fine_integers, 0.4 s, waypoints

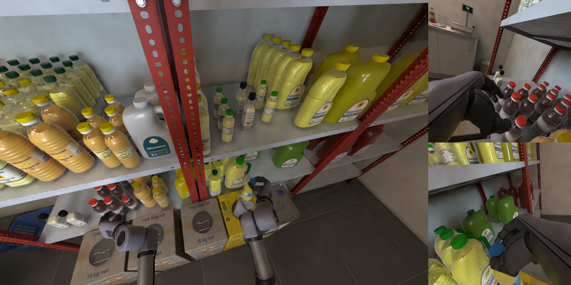R 513 -296 960, 76 21 -62, 26 -97 0, 28, tips 15 25 124, 22 67 125, 5 68 125, -12 43 55, -28 41 50. L 541 369 923, 78 10 -61, 12 -99 0, 43, tips 15 -17 125, 23 -76 126, 5 -76 125, -11 -40 66, -27 -37 60. Base. Camera 236 -19 1632, 65 -16 -74, -24 -97 0
51327,-29569,96031,-27008,-3556,-13173,2780,1537,2482,12395,2231,6749,12514,500,6775,12493,-1183,4338,5542,-2783,4053,5038,54127,36887,92300,-27693,-1707,-13555,4341,1507,-1742,12473,2308,-7579,12566,500,-7587,12537,-1133,-4039,6622,-2701,-3745,5965,0,0,0

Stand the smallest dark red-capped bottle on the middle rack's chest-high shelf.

51319,-29585,96119,-26997,-3560,-13177,1327,1868,3970,12000,2138,6016,12394,500,6048,12280,-1172,4342,5534,-2762,4061,5032,64796,38232,83192,-27365,-2498,-13422,4352,1522,-1691,12448,2313,-7569,12583,500,-7570,12533,-1134,-3995,6626,-2702,-3746,5999,-1,20,0
